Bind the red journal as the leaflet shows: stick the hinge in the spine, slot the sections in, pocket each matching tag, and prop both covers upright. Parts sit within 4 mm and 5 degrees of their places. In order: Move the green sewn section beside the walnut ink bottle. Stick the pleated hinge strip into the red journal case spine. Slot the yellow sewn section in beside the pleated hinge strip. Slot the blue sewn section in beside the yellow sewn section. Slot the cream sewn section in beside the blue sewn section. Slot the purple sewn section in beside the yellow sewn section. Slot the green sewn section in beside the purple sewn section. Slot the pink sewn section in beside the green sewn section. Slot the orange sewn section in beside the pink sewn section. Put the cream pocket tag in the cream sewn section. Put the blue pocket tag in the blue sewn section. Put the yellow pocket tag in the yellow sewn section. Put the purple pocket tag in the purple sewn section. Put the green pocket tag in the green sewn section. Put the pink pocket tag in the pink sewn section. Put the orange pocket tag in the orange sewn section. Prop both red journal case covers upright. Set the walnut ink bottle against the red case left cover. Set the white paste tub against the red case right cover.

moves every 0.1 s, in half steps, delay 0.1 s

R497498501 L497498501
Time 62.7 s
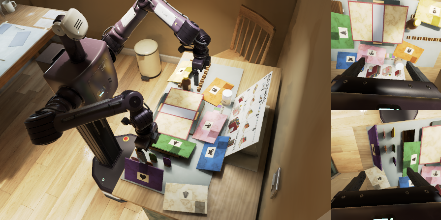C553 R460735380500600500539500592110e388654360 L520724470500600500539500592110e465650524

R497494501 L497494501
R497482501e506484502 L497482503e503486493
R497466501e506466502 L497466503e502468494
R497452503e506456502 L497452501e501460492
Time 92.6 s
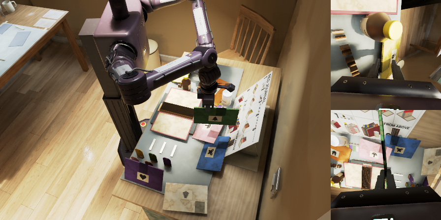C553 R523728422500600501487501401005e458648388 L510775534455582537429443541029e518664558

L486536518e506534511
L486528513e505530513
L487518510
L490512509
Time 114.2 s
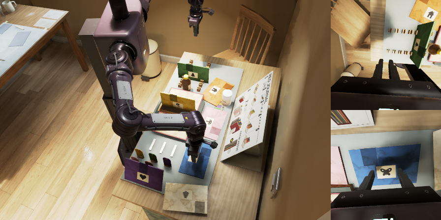C553 R508787397500600500466500406060e446680378 L523739573500600500462500407014e476660629

R499430502
R497408501
R497414501499500502500
R497438501
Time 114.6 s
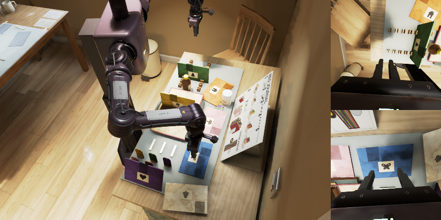C553 R508772397501600500466500406060e441678377 L523739573500600500462500407014e476660629

R499468502
R499490502
hold
hold
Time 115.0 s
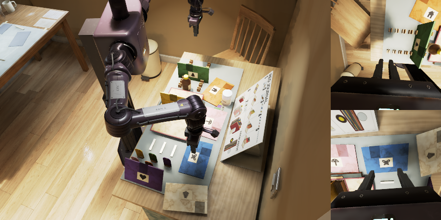C553 R508764397500600500466500406060e440677377 L523739573500600500462500407014e477660629

hold
R497498501 B499495500
B496486500
B494475500
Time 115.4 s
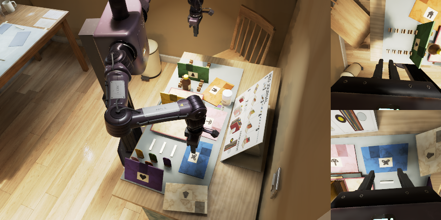C553 R507764396499600500466499406060e439677376 L523739572500600499462499407014e476660628

B492466499
R494502489 B489458499
B487452499
B486447499
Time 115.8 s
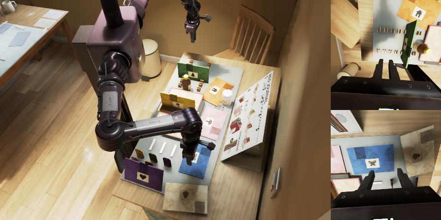C553 R501764379499600500466500406060e433677363 L517739556500600500462500408014e471660615

B486443499
B486441499
B485442499
B485444499
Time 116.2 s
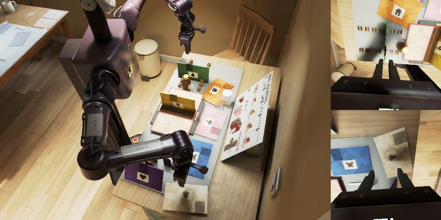C553 R492764358500600500466500406060e424677339 L508739534500600500462500408014e462660591

B487448499
B488453499
B490459499
B492467499
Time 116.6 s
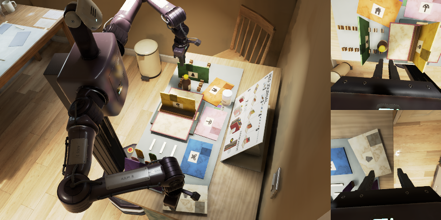C553 R482764332500600500465500406060e415677316 L499739508501600500461500408014e454660568

B494477499
B496486500
R499496506498500499500
hold
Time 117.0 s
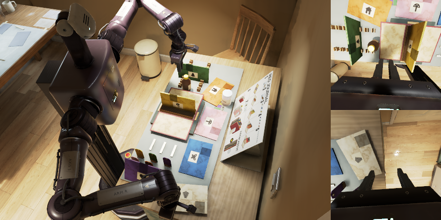C553 R478764323500600500465500406060e411677305 L495739499500600500461500408014e450660557

hold
hold
hold
R494500498
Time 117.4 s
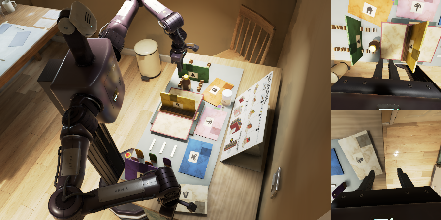C553 R479764324500600499465499406060e411677305 L496739501500600500461500408014e450660557

hold
hold
hold
R509502515500510500486 L497500486500506500486
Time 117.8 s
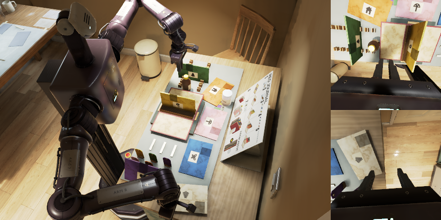C553 R479764324500600500465500406060e410677305 L496739500500600500461500408014e450660557

R522508529500522500500 L494500465500516500500
R544516549500540500500 L492498433500528500500
R564522569500556500500 L490498406500538500500
R574526580500566500500 L488500390500546500500e571452426
